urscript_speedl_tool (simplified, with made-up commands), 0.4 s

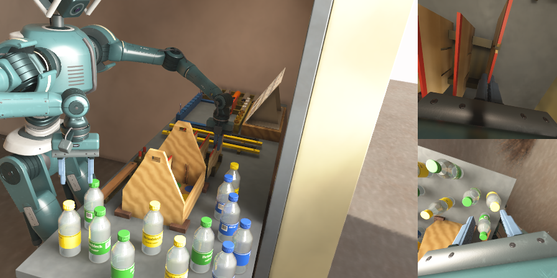R -286 531 873, 0 100 0, -96 0 -27, 56. L 115 676 1482, 0 100 0, 97 0 -25, 4. Base. Camera 1539, 5 40 92, 99 -12 0

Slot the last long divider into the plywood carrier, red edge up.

right: speedl(in_tool([0.000, 0.000, 0.000, 0.00, 0.00, 0.00]), a=5)
right: rq_move(124)
left: speedl(in_tool([0.000, 0.000, -0.037, -0.02, 0.01, 0.00]), a=5)
left: rq_move(254)
set_base([0.000, 0.000, 0.000])
